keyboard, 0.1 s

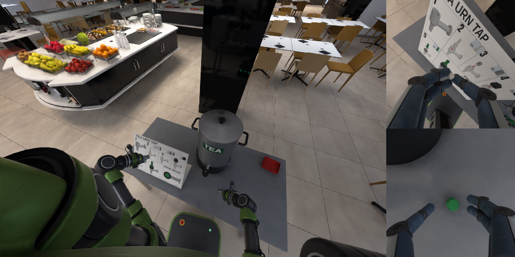R 233 949 211, 15 91 39, 97 -7 -22, 61, tips 0 -40 146, 12 39 147, -12 39 147. L -298 712 335, 2 90 43, 94 -16 30, 0, tips 0 10 145, 12 -9 147, -12 -4 145. Base. Camera 991, 0 78 63, 100 0 0

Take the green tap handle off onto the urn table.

R> r2
